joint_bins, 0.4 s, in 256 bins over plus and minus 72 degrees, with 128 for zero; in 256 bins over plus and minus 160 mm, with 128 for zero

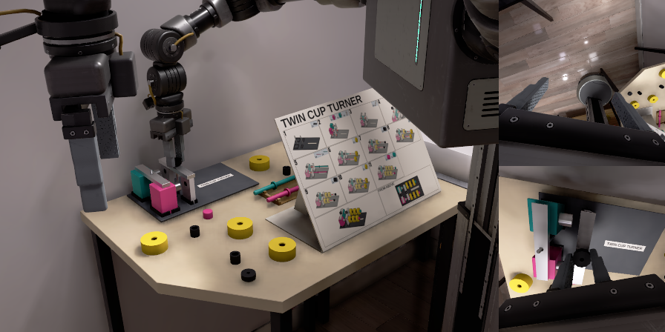R joints 79 51 -104 82 -68 -4 -22, 519 -441 107, 0 0 -100, -60 -80 0, 28. L joints 131 31 -130 89 -75 34 140, 560 333 439, 0 0 -100, 0 -100 0, 110. Torso joints 854. Camera 466 846 668, -9 -90 -42, -99 12 -4

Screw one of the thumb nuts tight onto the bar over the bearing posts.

120 129 142 126 122 123 214 0 128 128 128 128 128 128 128 255 129
